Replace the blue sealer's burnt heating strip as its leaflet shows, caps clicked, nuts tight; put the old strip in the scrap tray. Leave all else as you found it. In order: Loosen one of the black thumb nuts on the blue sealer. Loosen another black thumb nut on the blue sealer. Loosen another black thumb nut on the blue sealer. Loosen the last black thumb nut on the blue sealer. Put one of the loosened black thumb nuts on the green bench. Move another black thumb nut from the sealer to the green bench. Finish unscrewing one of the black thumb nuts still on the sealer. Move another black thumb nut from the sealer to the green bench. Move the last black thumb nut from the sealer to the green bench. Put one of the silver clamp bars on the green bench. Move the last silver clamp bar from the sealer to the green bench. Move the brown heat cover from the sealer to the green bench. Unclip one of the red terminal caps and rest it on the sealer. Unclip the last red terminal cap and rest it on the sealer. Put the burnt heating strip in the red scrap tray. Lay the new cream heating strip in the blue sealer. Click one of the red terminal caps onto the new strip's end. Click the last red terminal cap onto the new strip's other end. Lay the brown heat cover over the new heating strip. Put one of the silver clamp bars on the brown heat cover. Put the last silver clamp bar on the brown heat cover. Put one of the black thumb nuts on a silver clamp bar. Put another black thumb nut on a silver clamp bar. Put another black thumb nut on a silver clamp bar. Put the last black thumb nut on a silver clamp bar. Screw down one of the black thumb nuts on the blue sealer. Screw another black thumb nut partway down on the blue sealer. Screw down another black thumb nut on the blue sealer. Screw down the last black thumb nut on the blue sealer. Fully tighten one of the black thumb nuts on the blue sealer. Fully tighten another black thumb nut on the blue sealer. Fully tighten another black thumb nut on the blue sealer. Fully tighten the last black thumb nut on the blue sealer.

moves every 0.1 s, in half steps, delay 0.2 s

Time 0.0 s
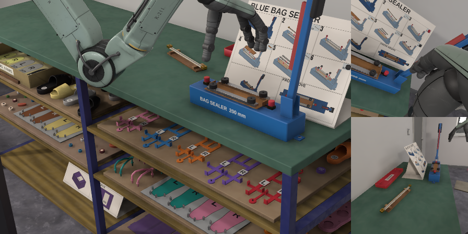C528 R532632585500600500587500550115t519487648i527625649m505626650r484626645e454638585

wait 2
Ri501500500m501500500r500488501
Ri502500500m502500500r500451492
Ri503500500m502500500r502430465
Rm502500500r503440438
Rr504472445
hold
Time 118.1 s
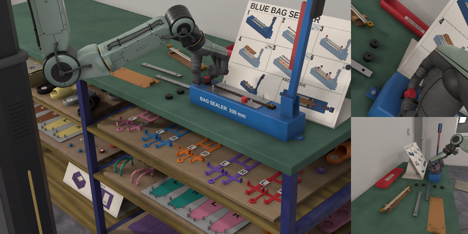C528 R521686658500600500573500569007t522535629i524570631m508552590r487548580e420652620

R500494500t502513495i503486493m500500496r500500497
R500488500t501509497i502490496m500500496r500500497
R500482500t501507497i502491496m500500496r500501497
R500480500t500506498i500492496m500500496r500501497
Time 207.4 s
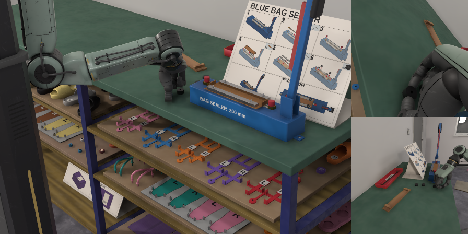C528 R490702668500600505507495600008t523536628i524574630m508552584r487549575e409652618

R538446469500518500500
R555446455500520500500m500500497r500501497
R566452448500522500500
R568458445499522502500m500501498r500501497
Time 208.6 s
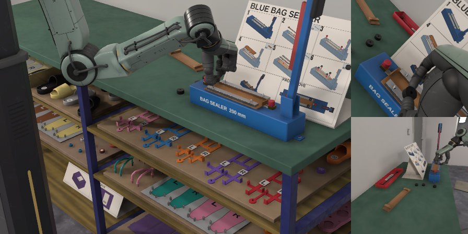C528 R528676636502600505551495586008t523536628i524574630m508553576r487551568e435651617

R572508440498526499500
R567520446498526499500
R546530463498520499500
R525534479498514499500
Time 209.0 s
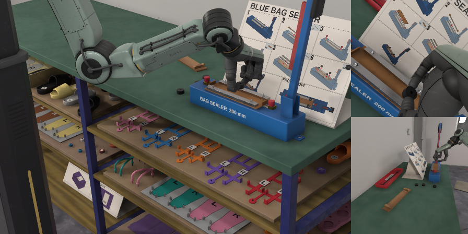C528 R545677622502600505566495575008t523536628i524574630m508553576r487551568e446648613

R511524493498508499500
R503510500
hold
hold
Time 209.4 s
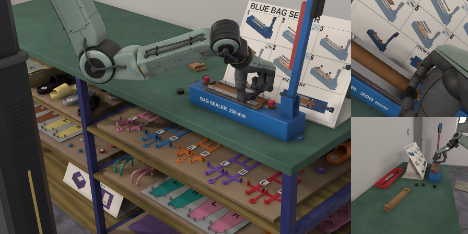C528 R550683618503600504573495568008t523536628i524574630m508553576r487551568e449647612

hold
R499502502
R499504502
R500504500
R500506500
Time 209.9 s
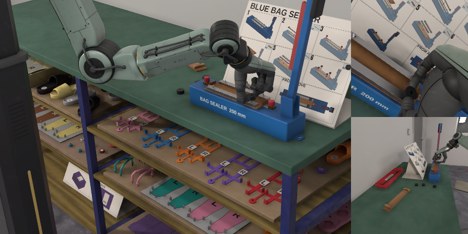C528 R550683618503600504573495569008t523536628i524574630m508553576r487551568e448647612

R500508500
R500508500
hold
R499502502
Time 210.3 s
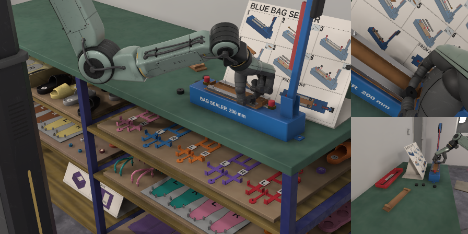C528 R550684618503600504573495569008t523536628i524574630m508553576r487551568e448647612

Rt500508497m500501499r500501499
hold
Rt500506497i501494497
Rt500502499i500498499m500499501r500499501
R500502500t500499500i500501500
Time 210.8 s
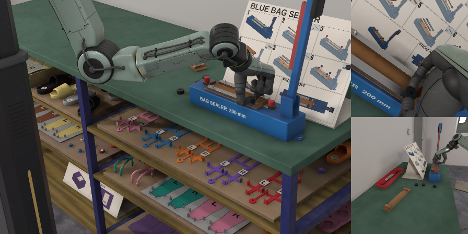C528 R550685618503600504573495569009t522536628i524574630m508554576r487552567e448647612

hold
Rt500498500
Ri500501500
Rt501496500i500503500
Rt501494501i499507500m500499504r500499503
R500496500m500500507r500499506
R500486500t499499500i499503500m500500507r500499506
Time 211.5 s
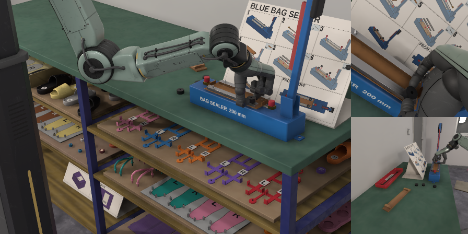C528 R550685618503600504573495569014t523532628i524577631m508553577r487551568e448647612

R497474503t499501500i500501500m500500507r500499507
R493460515500506500500m500500506r500499506
R489448532500510500500
R479450558500512500500
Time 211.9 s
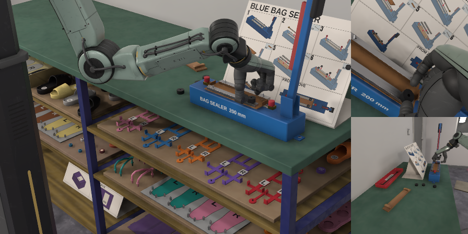C528 R549681618503600503573495568018t522530629i523582631m508552586r487549576e448647612

R472458578500514500500m500500501r500500501
R468468587500514500500
R467476592500514500500
R465482593500514500500
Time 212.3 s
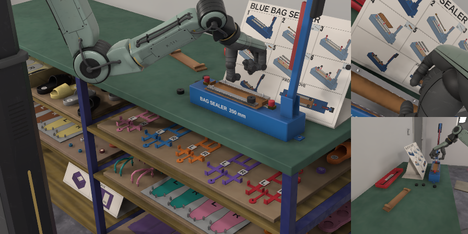C528 R545671632504600503580495560018t522530629i523582631m508553589r487548579e444648616

R467486592500512500500
R465492593502512501500
R465496593503514500500
R465502593501514498500
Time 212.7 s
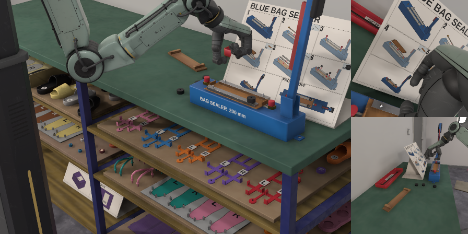C528 R537667653504600502586496551018t522530629i523582631m508552589r487548580e437650622

R465506593500512500500
R467512592502512501500
R467518592503514500500
R468528590501514498500
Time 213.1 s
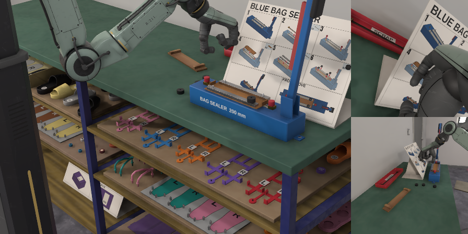C528 R530668674504600501591496542018t522530629i523582631m508553589r487548580e432651626

R469538586500514500500
R472554573502512501500
R479570558503510500500
R489586532500508500500
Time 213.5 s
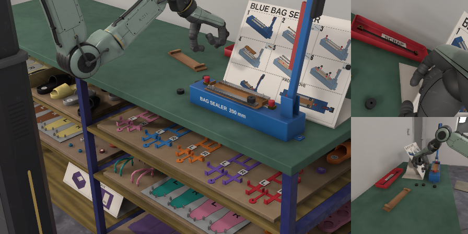C528 R523675694505600501595495531018t522530629i523582631m508553589r487548580e430651630

R497592510500504500500
R498578499
R500558497503500500500
R501532498
